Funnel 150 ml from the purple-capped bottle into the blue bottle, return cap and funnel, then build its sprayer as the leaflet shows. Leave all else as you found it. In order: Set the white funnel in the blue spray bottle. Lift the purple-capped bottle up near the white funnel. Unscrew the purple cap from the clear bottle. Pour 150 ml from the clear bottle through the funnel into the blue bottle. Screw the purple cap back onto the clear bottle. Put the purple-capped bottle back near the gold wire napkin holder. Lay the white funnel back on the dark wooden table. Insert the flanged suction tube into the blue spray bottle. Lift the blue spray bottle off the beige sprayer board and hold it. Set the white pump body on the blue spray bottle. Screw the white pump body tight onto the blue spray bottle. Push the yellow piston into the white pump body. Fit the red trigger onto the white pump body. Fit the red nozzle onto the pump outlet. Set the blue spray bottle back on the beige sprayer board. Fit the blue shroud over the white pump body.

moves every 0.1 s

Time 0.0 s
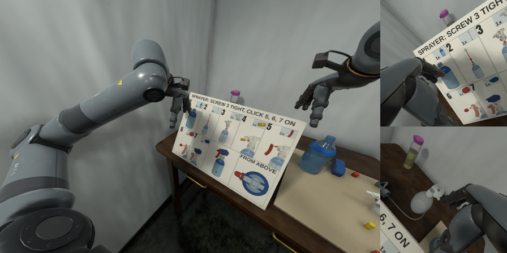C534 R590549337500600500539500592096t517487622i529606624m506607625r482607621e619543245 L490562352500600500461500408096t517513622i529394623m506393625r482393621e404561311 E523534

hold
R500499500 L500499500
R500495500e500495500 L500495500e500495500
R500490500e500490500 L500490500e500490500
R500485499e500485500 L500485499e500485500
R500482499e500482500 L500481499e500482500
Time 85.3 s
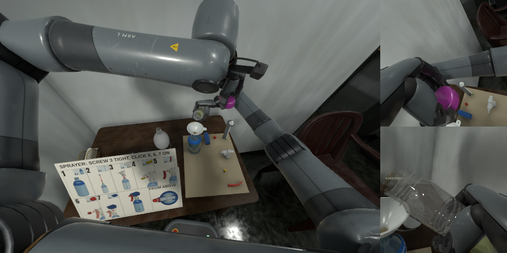C549 R507628375454582465416474548010t516519621i524554626m506538620r488544620e571586297 L529566331500600500439500421038t517480623i526426625m506426624r486457556e422522306 E506549

R499506495484500504500
R499504494484500504500
R503490495486502505500
R507474498490504505500
R515462498493506505500e535508491
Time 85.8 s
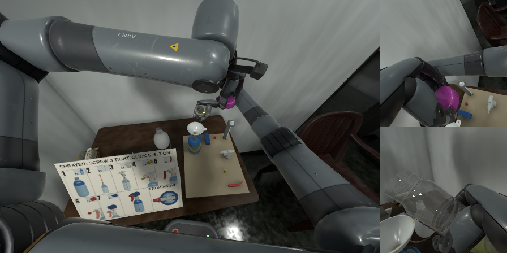C549 R509621373446566449420479557010t516519621i524554626m506539620r488544620e566582300 L529566331501600500439500421038t517480623i526426625m506426624r486457556e422522306 E506549

R519453496493507506500
R523452492493509507500
R524454488492511507500
R526462482491512508500
R527470477491512509500
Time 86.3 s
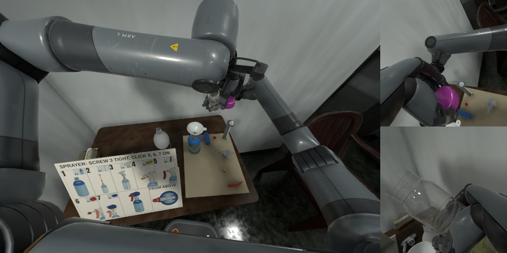C549 R521598367428551453436479574010t515519621i524554626m506538620r488544620e589588288 L529566331501600500439500421038t517480623i526426625m506426624r486457556e422522306 E506549

R527480473490512510500
R524488471490512510500e534515456
R520496469490512510500e530514452
R515502467491512510500e525514449
R510507466491512509500
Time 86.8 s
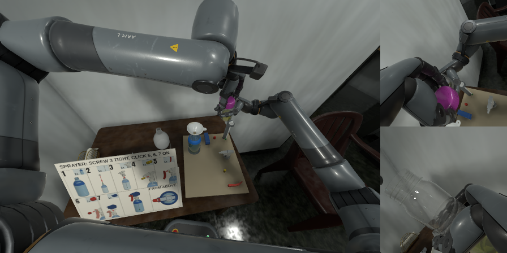C549 R531594351411529465459484590010t515519621i524554626m506538620r488544620e606596264 L529566331500600500439500421038t517480623i526426625m506426624r486457556e421522306 E506549

R504510467490512509500
R497512469490512510500
R491512472491512509500
R482509477491512509500
R475506481490512509500
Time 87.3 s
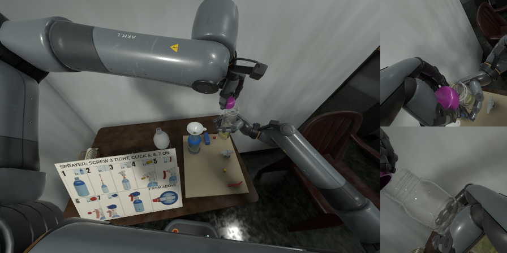C549 R526599336402508483483496598010t515519621i524554626m506538620r488544620e612601239 L529566331500600500439500421038t517480623i526426625m506426624r486457556e421522306 E506549

R474503487492510507500e508492488
R478500492495507505500e509489499
R488499497497504503500
hold
hold
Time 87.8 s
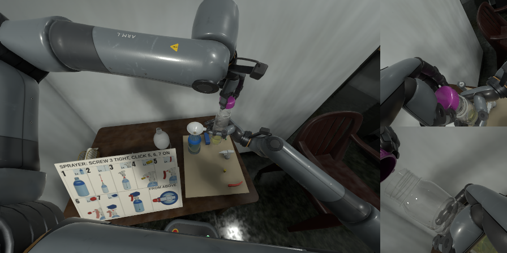C549 R518598334400501492492503600010t515519621i524554626m506538620r488544620e615597237 L529566331500600500439500421038t517480623i526426625m506426624r486457556e422522306 E506549

R500500499
hold
hold
L501502499502500501500
L502503498504500502500
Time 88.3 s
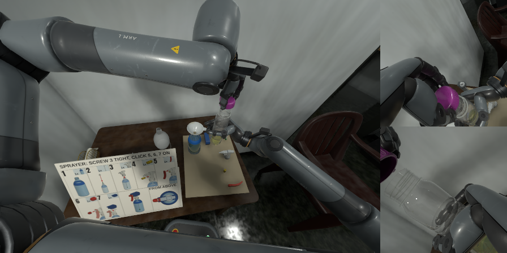C549 R518599334400501492492503600010t515519621i524554626m506538620r488544620e615597237 L529566331499600502439501421038t517480623i526426625m506426624r486457556e422522306 E506549

L502503497504500503500
L501503498503500502500
L501504499502500501500
L500506500
L499509501
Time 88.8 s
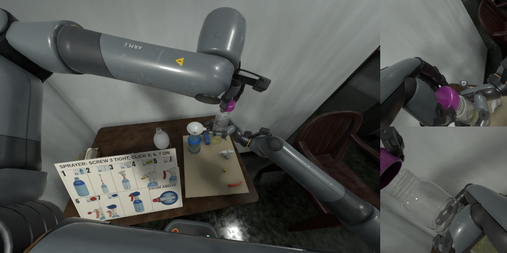C549 R518599334400501492492503600010t515519621i524554626m506538620r488544620e615597237 L530569330497600506439503421038t517480623i526426625m506426624r486457556e424521307 E506549

L499511500
L500511500
L500509500
Rt506526495i498475489 L500509500
L499509500500501500500
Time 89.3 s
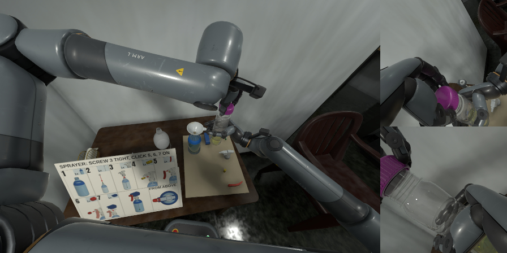C549 R518600334400500492492503600011t514520621i524555626m506538620r488545620e614598236 L530572331497600506439503421038t517481623i526426624m506426624r486457556e424523308 E506549

L498508500500510501500
L498508500500522501500
L498503500499535501500e483508496
L498500500498543502500
R500499500 L498500501499547502500
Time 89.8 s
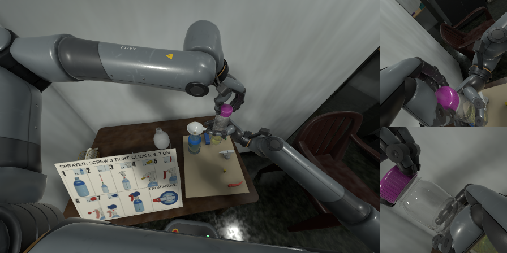C549 R518599334400501492492503600010t516519621i524555626m506538620r488544620e615598237 L529574331497600506406499465038t517481623i526426624m506426624r486457556e418527307 E506549

R501500500500500499500 L499501501499548502500
L499501501498549502500
L499501501497551502500
L499500501498553502500
L499500500498554503500e544514514
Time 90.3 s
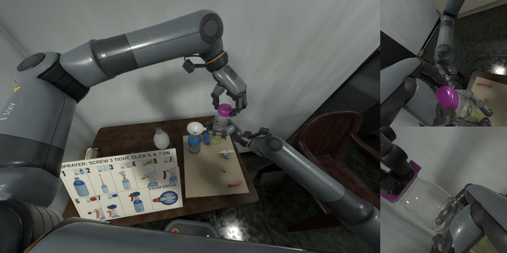C549 R518599334400501492492503600010t517520621i524554626m506538620r488544620e616597237 L529574331500600505417497555038t517481623i526426624m506426624r486457556e427538313 E506549

L500501500498553503500
L500500500498553503500
L500500500499547503500
L500500500499536503500e539497499
Rt503526496 L499500500500522502500
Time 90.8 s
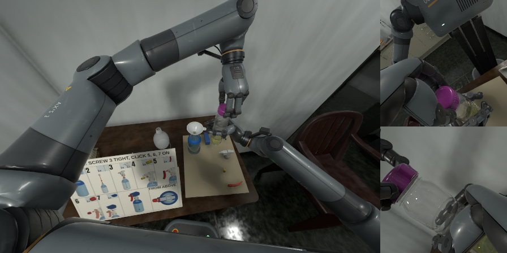C549 R518598334400501492492503600010t516520621i524554626m506538620r488544620e615597237 L529574331499600502482498598038t517481623i526426624m506426624r486457556e450541316 E506549

hold
L498500500500502501500
hold
R500499500 Lt503471492i499515497m500515495
Lt501486497i500507499m500507498
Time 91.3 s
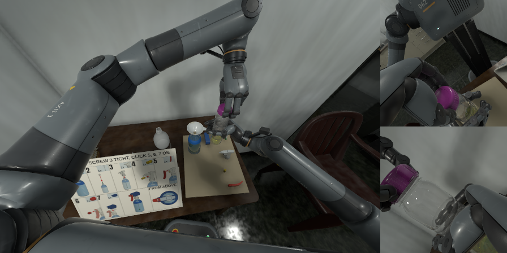C549 R518598334400501492492503600011t516519621i524554626m506538620r488544620e616597237 L529574331499600502486498599038t517481623i526426625m506426624r486457556e453541316 E506549

Lt500501500i500499500m500500501
Lm500499500
Lt500502500i500499500m500499500
Lt500502500i500498500m500498500
Lt500503500i500497500m500497500
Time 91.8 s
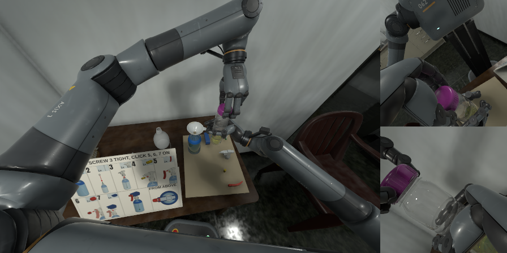C549 R518598334400501492492503600011t516519621i524554626m506538620r488544620e616597237 L529574331499600502486497599044t517484623i526423625m506423625r486457556e453541316 E506549

Lt500508500i501492500m500492500r500502504
Lt500506500m500491500r500501505
Li500497500m500495500r500501505
Lm500499500r500501506
L500497500500494500500i500501500m500502500
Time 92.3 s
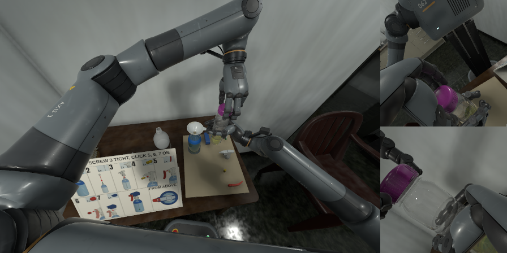C549 R518598334400501492492503600011t516519621i524554626m506538620r488544620e616597237 L528574331498600502486497599057t517490623i527417625m506416625r487459563e453541316 E506549

L500494499500483500500r500501504
L500490499500469500500
L499487499500457500500e460490498
L499488499500449500500r500500501e454486495
L499494498500447500500e452487491
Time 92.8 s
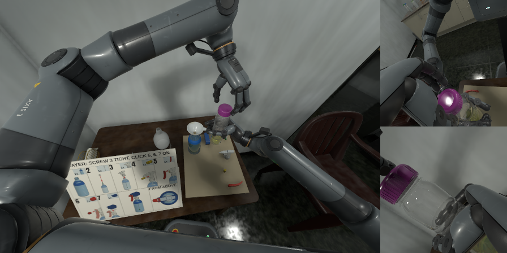C549 R518598334400501492492503600011t516519621i524554626m506538620r488544620e616597237 L529570331496600501424496565056t517490623i527417625m506417625r487460566e438537315 E506549

L500498498500447499500e454485487
L501499499500448499500
L502500499500448499500
L502500499500449499500
L501500499501450499500
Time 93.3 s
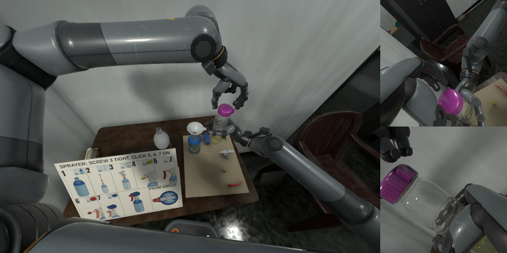C549 R518598334400501492492503600011t516519621i524554626m506538620r488544620e616597237 L529570331497600497403496475056t517490623i527417625m506417625r487460567e420527307 E506549

L501499499501450499500e499473488
L502499499500449499500
L502500500500448500500
L502503500501448500500e530479500
L502508500501447500500
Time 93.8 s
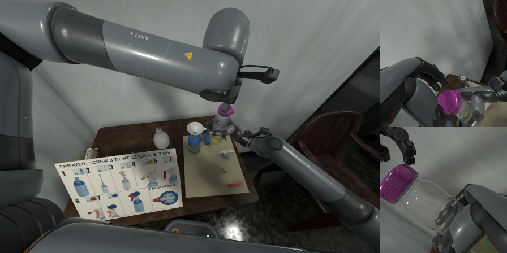C549 R518598334400501492492503600011t516519621i524554626m506538620r488544620e615597237 L530570331501600496465496407056t517490623i527417625m506417625r487460567e426515304 E506549

L501511500501452500500e541486502
L500511501501463501500e535490501
L500508501501475501500
hold
L499501500500497501500
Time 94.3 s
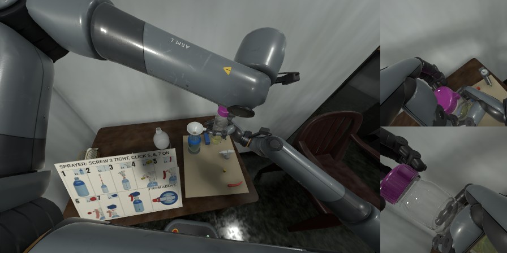C549 R518599334400501492492503600011t516519621i524554626m506538620r488544620e615597237 L530575331502600497513497401056t517490623i527417625m506417625r487460567e441510305 E506549

hold
hold
hold
L500499499501500500500t500497500i500502500m500502500
L499500500502500501500t500494500i500505500m500505500
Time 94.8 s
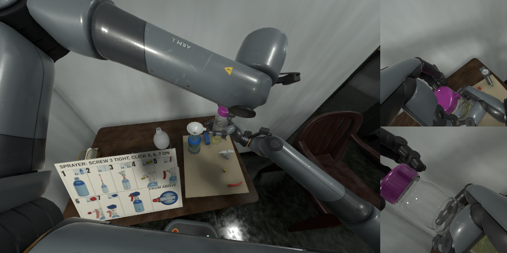C549 R518599334400501492492503600011t516519621i524553626m506538620r488544620e615597237 L530575331501600498513498401054t517489623i527418625m506418625r487460567e441510305 E506549

L498500500502500501500
L499500500502500501500t500495500i500505500m500505500
Lt500496500i500505500m500505500
Lt500496500i500505500m500505500
Lt500501500i500505500m500505500
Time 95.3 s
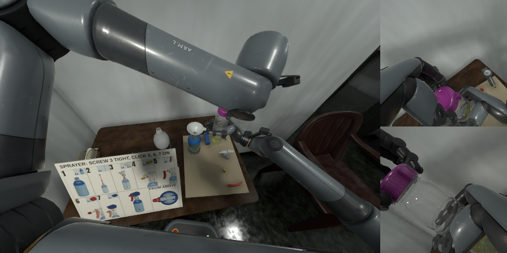C549 R518599334400501492492503600011t516519621i524553626m506538620r488544620e615597237 L529575331500600500514500401042t517484623i526425625m506425625r487460567e442510305 E506549

Li500502500m500500499
Lt501489498i500505499m500505498r500500499
Lt502475495i499509498m500509497r500500497
Lt503467492i499514497m500514496
Lm500514496r500500497
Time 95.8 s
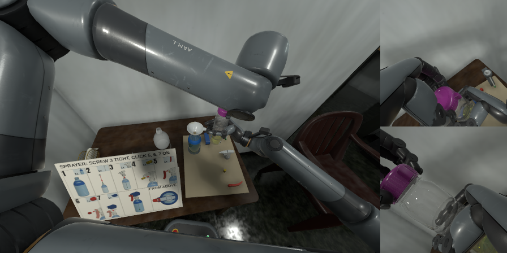C549 R518599334400501492492503600011t516519621i524553626m506538620r488544620e615597237 L529575331500600500513500401038t516481623i526427625m506426624r487460564e442510305 E506549

Lt503469491i499516496m500516495r500500497
L500499500500502500500r500500497
Rt504527495i498477490 L499499500500511500500r500500497
L499500500500523500500r500500497
L499500500500536500500e466510499
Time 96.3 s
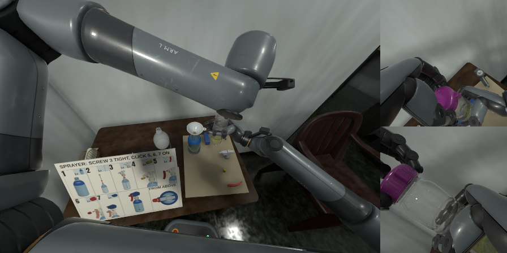C549 R518599334400501492492503600011t516519621i524555626m506538620r488544620e615597237 L529575331500600500490500401038t517481623i526427625m506426624r487460560e437511305 E506549

L498500500500547500500r500499497
L498500501500552500500
L498499501500553499500e466518497
L499500501500550499500r500499499
L500500502501547499500
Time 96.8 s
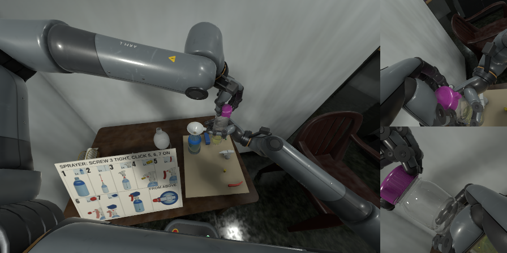C549 R518598334400502492492503600011t516519621i524555626m506538620r488544620e616596237 L529575331499600500414499448038t517481623i526427625m506426624r487458557e419520304 E506549

L500500502501546499500
L500499502500546499500
L500500502500548499500
L500500502500550499500
L501500501499553500500
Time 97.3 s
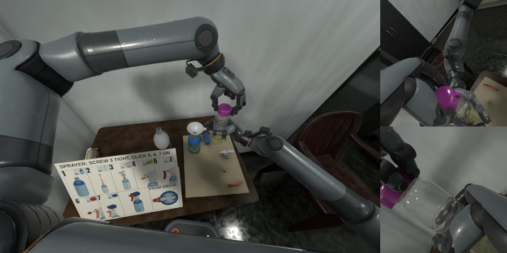C549 R519599334400502492492504600011t517519621i524555626m506538620r488544619e616596237 L529575331499600501406499534038t517481623i526426625m506426624r487458557e423533310 E506549

L502500501499554500500
L502500500499553499500e549516513
L502500500499553499500
L501499499499549500500
L501500499499538500500e541499500
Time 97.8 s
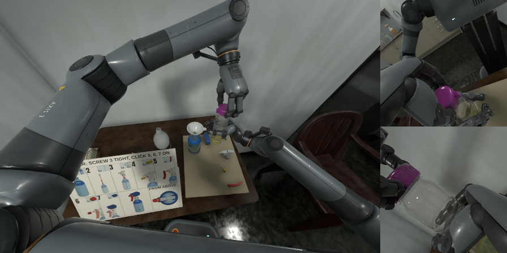C549 R518598334400501492492504600011t517519621i524555626m506538620r488544619e616596237 L529575332500600500471500596038t517480623i526426625m506426625r487458557e447541316 E506549

Rt501526495i498475489 L501500499500525500500
L500499499500512500500
L499499499499504500500t501471492i499517496r500499500
hold
hold
